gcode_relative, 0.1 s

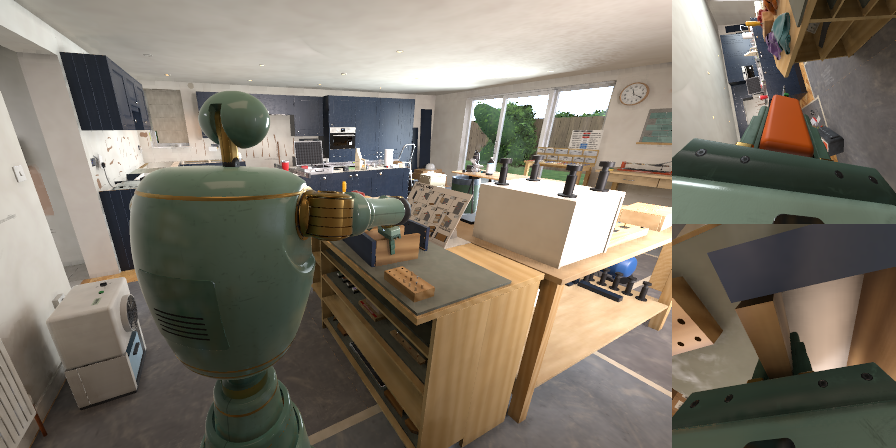R 635 -335 923, 10 -13 -99, 79 62 0, 18. L 632 333 1045, 96 9 -27, -28 30 -91, 42. Base. Camera -514 -424 1431, 91 27 -32, 28 -96 -1

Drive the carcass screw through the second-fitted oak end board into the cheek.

T1 G91 G1 X0.0 Y0.0 Z0.0 A0.0 B0.0 C0.0 S0.9
T2 G91 G1 X-5.4 Y-30.5 Z-12.3 A5.6 B-1.3 C-4.9 S31.8
